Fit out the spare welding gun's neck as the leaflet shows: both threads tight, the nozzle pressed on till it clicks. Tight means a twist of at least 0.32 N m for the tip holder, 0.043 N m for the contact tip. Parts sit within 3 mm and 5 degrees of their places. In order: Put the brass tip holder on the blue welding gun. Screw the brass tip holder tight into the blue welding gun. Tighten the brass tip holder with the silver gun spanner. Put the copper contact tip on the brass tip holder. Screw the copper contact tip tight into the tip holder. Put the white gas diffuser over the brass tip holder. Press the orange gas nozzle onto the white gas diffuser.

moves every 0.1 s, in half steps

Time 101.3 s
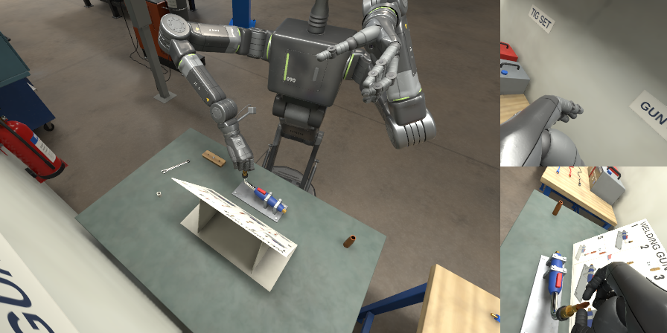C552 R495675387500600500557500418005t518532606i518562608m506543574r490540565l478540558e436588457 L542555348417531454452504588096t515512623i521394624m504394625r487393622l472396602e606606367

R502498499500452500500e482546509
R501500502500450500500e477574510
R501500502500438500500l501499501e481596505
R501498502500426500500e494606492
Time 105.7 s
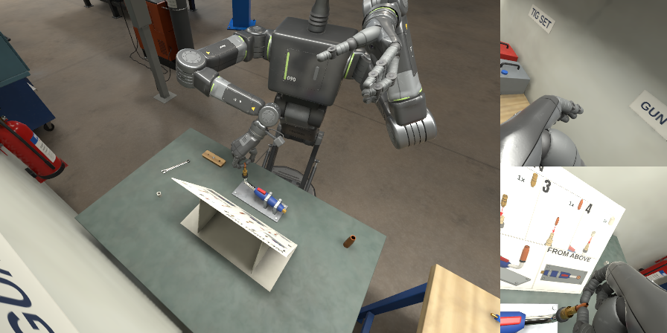C552 R495675388501600499406500466000t517536606i520554608m506545563r490543556l478541551e451605435 L542555348417531454452504588096t515512623i521394624m504394625r487393622l472396602e606606367

R502498503503600500500t500499500i500501500
R501498502501518502500i500502500
R498496501500436500500t500498500i500503500
R497498502500390500500t500497500i500503500e446464548
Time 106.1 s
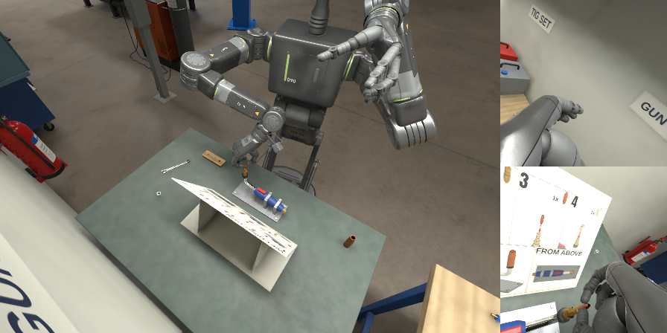C552 R495675387500600500406500466002t517533606i520557608m506545563r490543556l478541551e455605431 L542555347417531454452504588096t515512623i521394624m504394625r487393622l472396602e606606367

R497498502500380500500t500496501i500504500
R498498501500376500500t500498500i500504500m500500501r500499501l500500501e433472577
R500500500500378500500t501500500i499503500m500499505r500498504
R503498500500378500500t501502500m500498507r500499503l501498505e437482589
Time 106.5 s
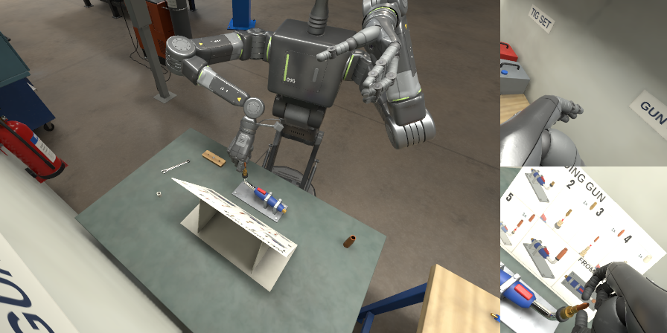C552 R495675387500600501462501408006t517531606i519561608m506544567r490542558l478541552e442600445 L541556348417531454452504588096t515512623i521394624m504394625r487393622l472396602e606606367

R503496500500382500500m500499507r500498506l500499503
R503496500499394498500t500501500i499500500m500500505r500499504l501498504
R501498502499410498500m500501504l501498503e485476537
R502498499499420498500r500500502l501499503
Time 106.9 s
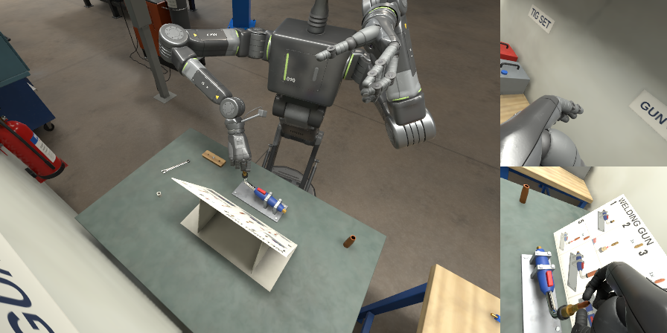C552 R495675387499600501531501405005t518533607i518561608m506544573r490541563l479538557e434595458 L541555348417531454452504588096t515512623i521394624m504394625r487393622l472396602e606606367

R502496499499432498500r500500502
R502498499499442498500r500500502
R503496498497448500500r500500502l500500501e494514505
R502498499498450501500e482560509
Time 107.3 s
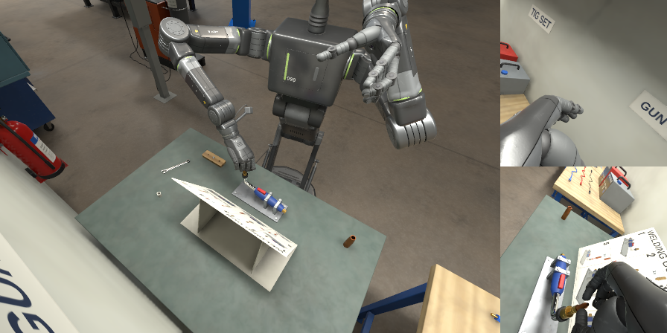C552 R496675386499600500566500425005t518533606i518561608m506544574r490540565l479539559e435591458 L542556348417531454452504588096t515512623i521394624m504394625r487393622l472396602e606606367

R501498502500444500500e479588509
R501498502500432500500e486598498
R502498503500420500500e502600483
R502498503500410500500
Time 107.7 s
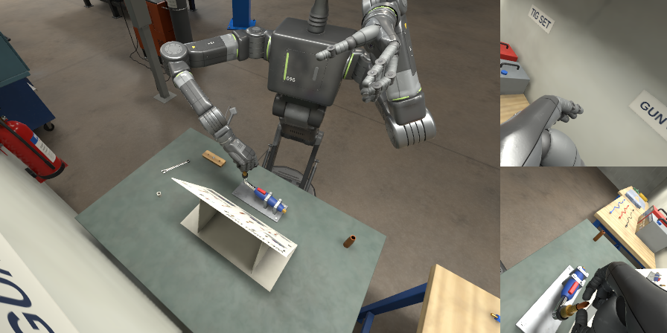C552 R496675387500600500593501464005t518533606i518561608m506544574r490540566l479539559e433610458 L541555348417531454452504588096t515512623i521394624m504394625r487393622l472396602e606606367

R504498502500396500500
R507500502500384500500
R507498502500378500500e564512413
R505498504501378502500t500505500i501495500
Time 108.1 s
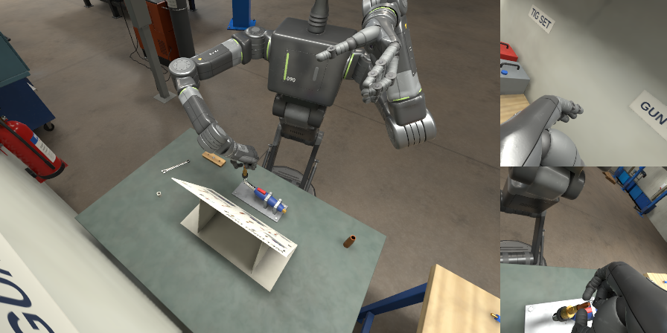C552 R496675387501600500591499542005t518533607i518561608m506544574r490540566l479539559e442617444 L541556348417531454452504588096t515512623i521394624m504394625r487393622l472396602e606606367

R502498503500380503500e577492419
R501498504500380503500i500495500
R499498506500378503500t500497500i500495500e574482439
R501498504500404503500i500495499e556476458
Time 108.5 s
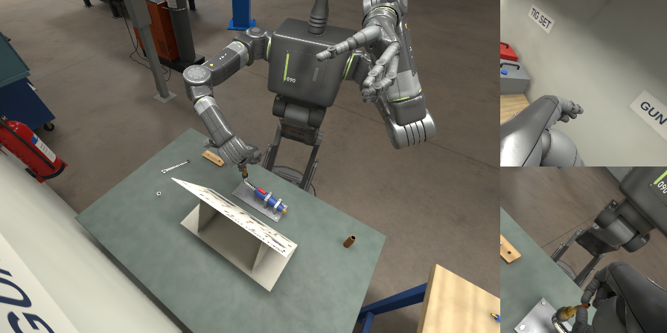C552 R497675388502600500531499595000t518534607i519555609m506544574r490540566l479539559e456616430 L541555348417531454452504588096t515512623i521394624m504394625r487393622l472396602e606606367

R500496503498450504500t500501498i501498498
R498498501498484504500t500506497i501496497m500500497r500500497l500501498
Rt500508496i501494495l501500497
Ri501494496m500500497r500500497l501500497
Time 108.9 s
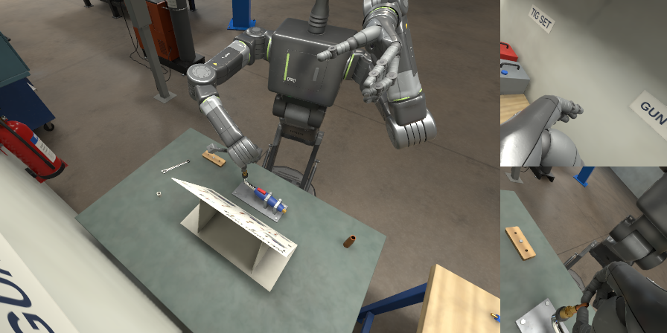C552 R497675387501600500519500598000t518536606i519554607m506544571r490540563l479539557e460613427 L542555348417531454452504588096t515512623i521394624m504394625r487393622l472396602e606606367

Rt500506498m500500497r500500497l501501497
Rt501505498i501494497m500500497l500500498
R498498501500524500500t501506498i501493497m500500497r500500497l500500498
R498498501500570500500t501504499i501495498m500500497l500500498
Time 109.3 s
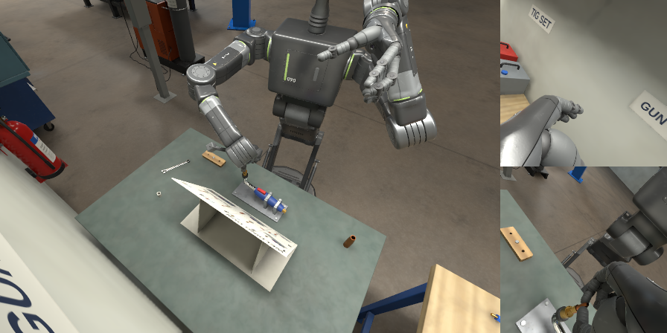C552 R497675387500600500529500596000t518536606i519554608m507544568r491540560l479539554e459613428 L542555348417531454452504588096t515512623i521394624m504394625r487393622l472396602e606606367

R497498500500606500500t501502499i501496498m500500497r499500497e444508542
R497498500500618500500t500503498m500500497r499501498l500501499
R497498500499620498500t501504498i501495497l500501499e427500569
R497500500499622498500t501505497i501494496m500501498r500501499l500501499
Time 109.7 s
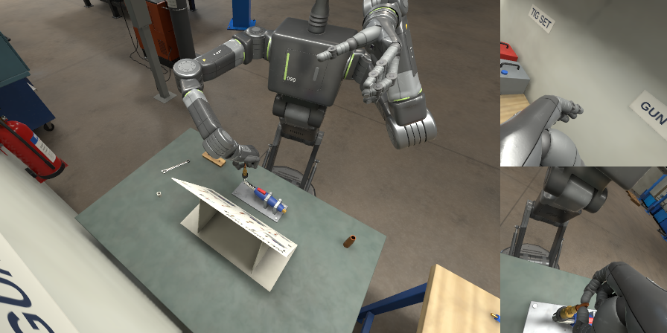C552 R497675387499600500589500545000t517536606i519554608m507544564r490541558l479540552e447615438 L542556348417531454452504588096t515512623i521394624m504394625r487393622l472396602e606606367

R496498501499622498500t501506497i501493496r500501499l500501499e428492587
R496498501499620498500t501507497r500501499
R496498501499614498500i502492496m500500499r500501499l500501499e451468575
R496498501499596498500r500501499
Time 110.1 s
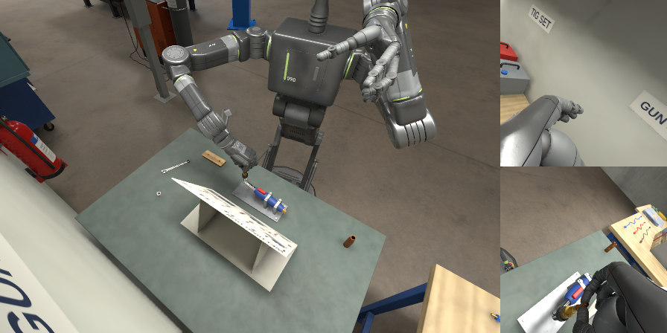C552 R496675386499600501594501467000t518536606i520555608m507545563r490542557l478542551e435611454 L541555348417531454452504588096t515512623i521394624m504394625r487393622l472396602e606606367

R497498502497584500500i501492496e480442540
R498498504497574500500
R498498504499566498500e501438512
R498498504499560498500e510440500
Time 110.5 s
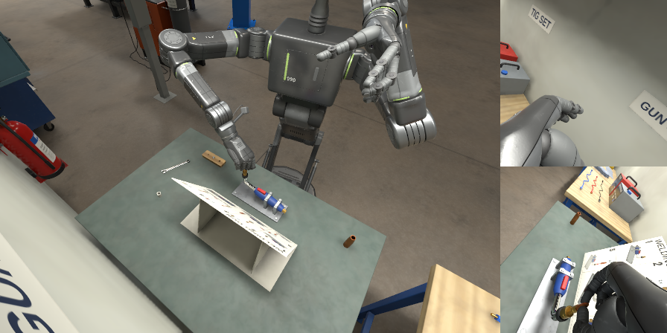C552 R496675386500600500567500426000t518536606i519554608m507545563r490543556l478542551e432600460 L542555348417531454452504588096t515512623i521394624m504394625r487393622l472396602e606606367

R498498504500558500500
R499498506500558500500
R499498506500566500500
R499498506500574500500
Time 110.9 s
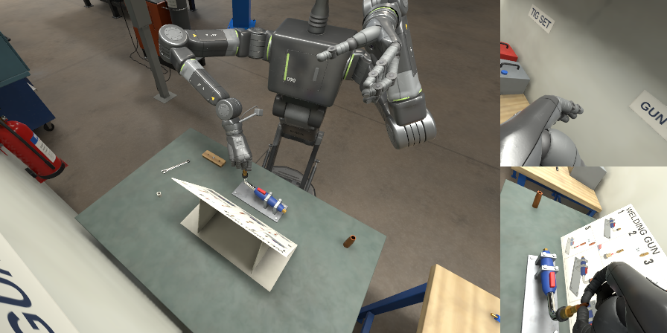C552 R495675386500600500529500404000t518536606i519554608m507545563r490543556l478542551e433597459 L541555348417531454452504588096t515512623i521394624m504394625r487393622l472396602e606606367

R499498506500580500500e509526473
R499498506500596500500
R499498506500612500500e544518426
R501498504500618500500
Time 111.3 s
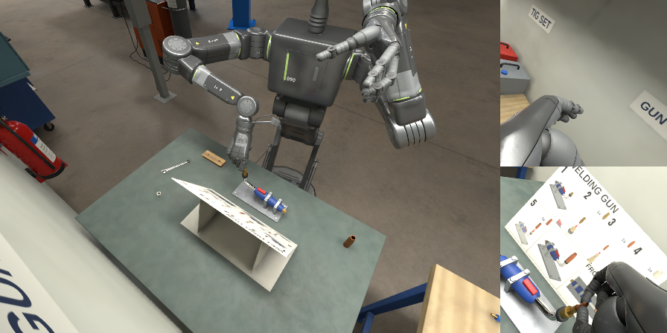C552 R495675387500600500462500407000t518536606i519554608m507545563r490543556l478542551e437602451 L541556348417531454452504588096t515512623i521394624m504394625r487393622l472396602e606606367

R501498504500618500500e566514412
R502498506500622500500
R504498505502620499500t501505498i501495497
R504500505502620499500t500502499i500499499
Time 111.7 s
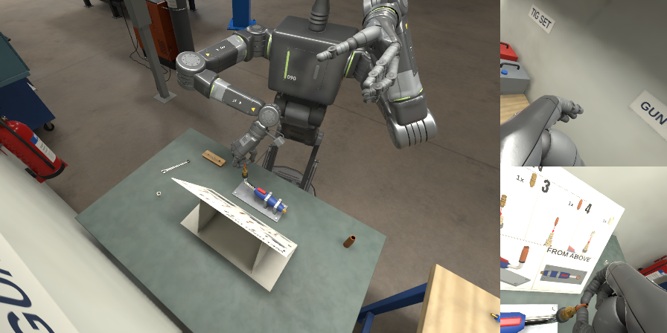C552 R495675388501600499406500466000t517535607i519554608m507545562r490543556l478542551e450607435 L542556348417531454452504588096t515512623i521394624m504394625r487393622l472396602e606606367

R504498505503598500500t501500500i500501500e560496449
R501498502501520502500t501499500i500502500
R498498501501438502500t501498500i500502500
R497498502502392499500t500497501i500502500e446462548
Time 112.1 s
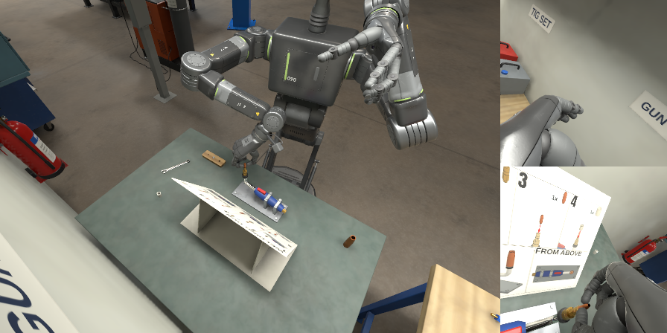C552 R495675387500600500406500466002t518534607i519556608m507545562r490543556l478542551e455605431 L542556347417531454452504588096t515512623i521394624m504394625r487393622l472396602e606606367

R497498502502380499500t500496500i500504500
R498498501500380500500t500498500i499505500m500499504r500498502l500499501
R500496500500382500500t499501499m500498507r500499504l501498505e429480585
R500498500500380500500m500498507l500499504
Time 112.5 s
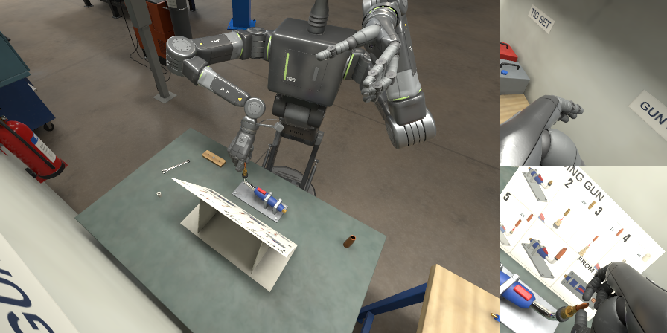C552 R495675387500600501461500408005t518532606i518561608m507543568r490541559l478540554e442600445 L541555348417531454452504588096t515512623i521394624m504394625r487393622l472396602e606606367

R502496499500382500500t500501500m500500506r500499506l501498504e448480583
R504498502499394498500m500501505r500499505l501498503
R503498500499408498500m500500502r500499505l501499503e483468541
R503498500499420498500m500500502r500500502
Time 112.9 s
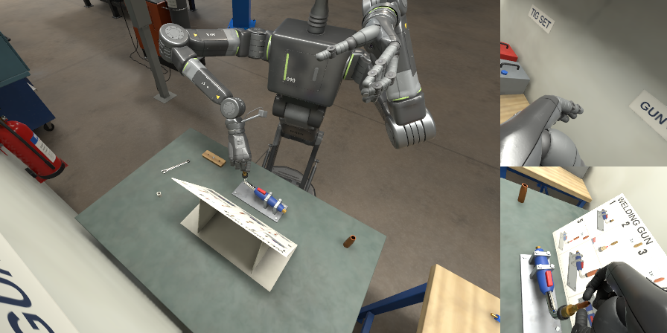C552 R495675387499600501530501405005t518532606i518562608m507543573r490540565l479538558e435595457 L541555348417531454452504588096t515512623i521394624m504394625r487393622l472396602e606606367

R502496499499434498500r500500501l500500501
R502496499499446498500l500500501
R502496499499452498500e502498499
R502496499500452500500e485542507
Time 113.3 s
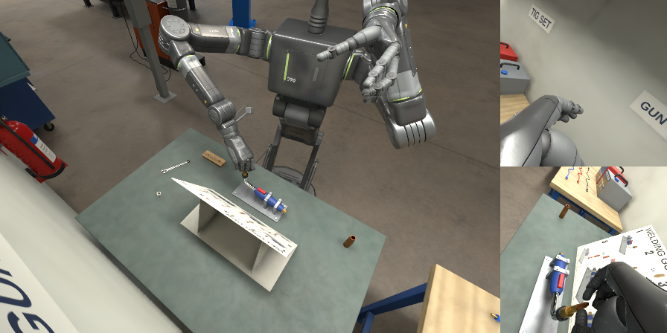C552 R496675386500600500563500423005t518532607i518562608m507543574r490540566l479539559e436589458 L542556348417531454452504588096t515512623i521394624m504394625r487393622l472396602e606606367

R503498500500444500500e478582507
R501498502500434500500e483600501
R502500503500424500500e494606492
R502500503500414500500
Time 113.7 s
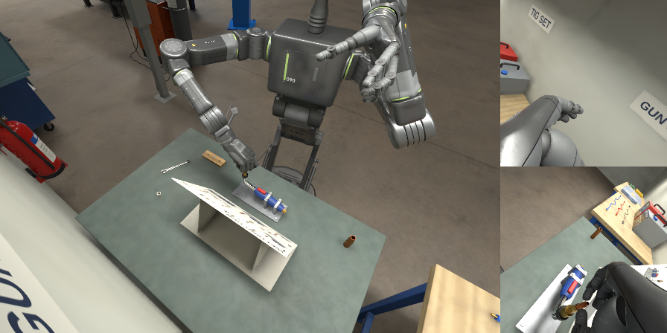C552 R496675386500600500592500460005t518532607i518562608m507543574r490540566l479539559e433607458 L541556348417531454452504588096t515512623i521394624m504394625r487393622l472396602e606606367

R504500502500400500500
R506496501500386500500t500505500i501494500
R505498504500380500500
R505498504500378500500i501494500e570510417
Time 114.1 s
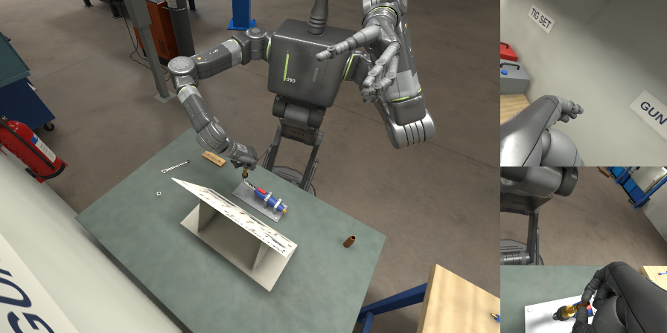C552 R496675387501600500593499536000t518536607i519557609m507543574r490540566l479539559e441616445 L541555348417531454452504588096t515512623i521394624m504394625r487393622l472396602e606606368

R504500505500380503500i500499499
R502498503500402503500t500499499i500497498
R502498503500444503500t500502497i501495497m500500498r500500498l500501498
R500498503t500506496i501493496m500500497r500500497l501500497
